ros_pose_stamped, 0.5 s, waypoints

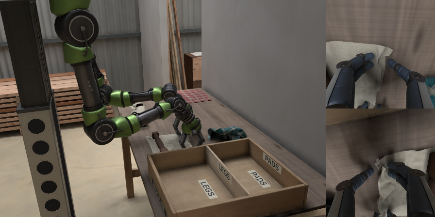R 517 -121 20, 1 -1 -100, -100 9 -1, 30, tips 0 -24 146, 12 23 147, -12 23 147. L 543 62 20, -1 1 -100, 100 -7 -1, 30, tips 0 24 145, 12 -23 147, -12 -23 147. Base. Camera 96 -1283 685, 23 91 -35, 96 -26 -4
right_pose: {position: {x: 0.5171, y: -0.1207, z: 0.0202}, orientation: {x: 0.676, y: -0.737, z: 0.005, w: 0.001}}
right_gripper: {position: 0.0299}
right_thumb: {thumb_x: 0.0000, thumb_y: -0.0240, thumb_z: 0.1455}
right_index: {index_x: 0.0115, index_y: 0.0230, index_z: 0.1468}
right_middle: {middle_x: -0.0115, middle_y: 0.0230, middle_z: 0.1466}
left_pose: {position: {x: 0.5430, y: 0.0624, z: 0.0197}, orientation: {x: -0.732, y: -0.681, z: -0.001, w: 0.005}}
left_gripper: {position: 0.0296}
left_thumb: {thumb_x: 0.0000, thumb_y: 0.0240, thumb_z: 0.1454}
left_index: {index_x: 0.0115, index_y: -0.0226, index_z: 0.1467}
left_middle: {middle_x: -0.0115, middle_y: -0.0227, middle_z: 0.1468}
base: {forward: 0.0000, left: 0.0000, turn_left: 0.000}

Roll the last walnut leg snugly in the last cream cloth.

right_pose: {position: {x: 0.5179, y: -0.1212, z: 0.0269}, orientation: {x: 0.676, y: -0.737, z: 0.005, w: 0.001}}
right_gripper: {position: 0.0224}
right_thumb: {thumb_x: 0.0000, thumb_y: -0.0191, thumb_z: 0.1445}
right_index: {index_x: 0.0115, index_y: 0.0180, index_z: 0.1458}
right_middle: {middle_x: -0.0115, middle_y: 0.0190, middle_z: 0.1456}
left_pose: {position: {x: 0.5428, y: 0.0618, z: 0.0275}, orientation: {x: -0.732, y: -0.681, z: -0.001, w: 0.005}}
left_gripper: {position: 0.0414}
left_thumb: {thumb_x: 0.0000, thumb_y: 0.0301, thumb_z: 0.1454}
left_index: {index_x: 0.0115, index_y: -0.0286, index_z: 0.1467}
left_middle: {middle_x: -0.0115, middle_y: -0.0287, middle_z: 0.1468}
